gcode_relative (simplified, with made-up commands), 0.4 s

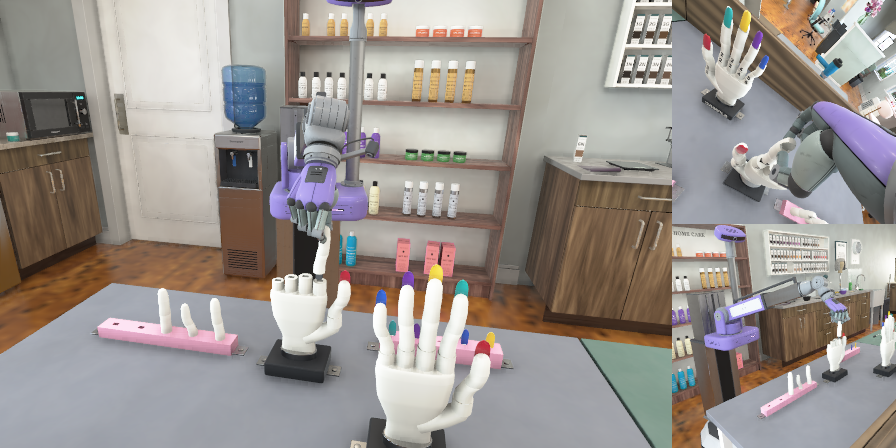R 819 63 1064, -4 3 -100, 97 -22 -5, 0, tips 17 33 104, 18 62 104, 7 32 69, -8 28 64, -17 31 56. Base. Camera 1468 64 1317, -95 3 -32, 2 100 3

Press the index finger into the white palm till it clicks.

G91 G1 X-0.8 Y0.1 Z-6.4
